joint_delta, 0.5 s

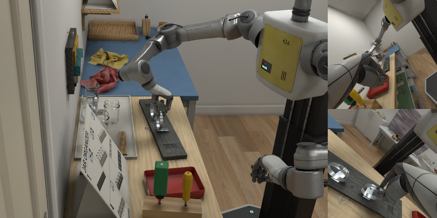R joints 50 58 -63 87 -76 97 48, 476 -266 115, 3 6 -100, -97 24 -2, 1, tips 16 38 134, 17 60 135, 7 48 68, -12 46 60. L joints 7 79 -13 104 143 -75 -87, 431 371 193, -3 -47 -88, 6 88 -47, 0, tips 19 -53 132, 24 -61 136, 6 -49 132, -11 -55 131. Torso joints 816. Camera 1207 1177 968, -41 -79 -46, -90 43 6

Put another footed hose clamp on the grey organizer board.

R495501499502497496497499t503527488i506472487m500500500r500500500 L500500500500500500500501t502479489i497519492m500502499r500500500
